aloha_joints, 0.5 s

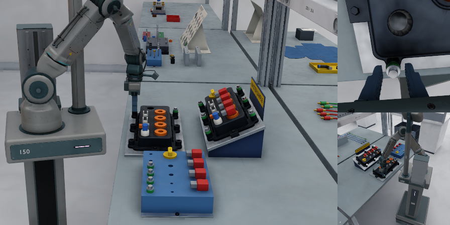R joints -85 35 39 118 -35 38 72, -135 392 61, 0 0 -100, 97 -25 0, 33. Torso joints 555. Base. Camera 1747 -28 780, -89 27 -36, 28 96 3
[-1.488, 0.612, 0.672, 2.066, -0.615, 0.671, 1.253, 0.30, 0.555, 0.000, 0.000, 0.000]

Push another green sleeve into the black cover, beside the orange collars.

[-1.257, 0.433, 0.806, 2.108, -0.449, 0.777, 1.028, 0.33, 0.555, 0.000, 0.000, 0.000]
